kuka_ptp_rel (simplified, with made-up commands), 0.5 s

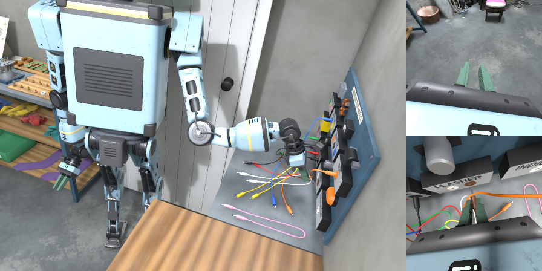R joints -28 12 101 93 30 -78 12, -230 -758 904, -12 -52 -85, -98 22 0, 10. L joints 19 14 -117 29 91 -58 1, -120 326 504, -80 26 -55, 42 89 -20, 22. Torso joints 509. Base. Camera -1047 -377 1598, 82 2 -58, 10 -99 11

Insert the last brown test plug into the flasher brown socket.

R: PTP_REL {A1 0.01, A2 0.48, A3 -0.11, A4 -0.78, A5 -0.33, A6 0.77, A7 -0.08}
R: GRIP(0.3)
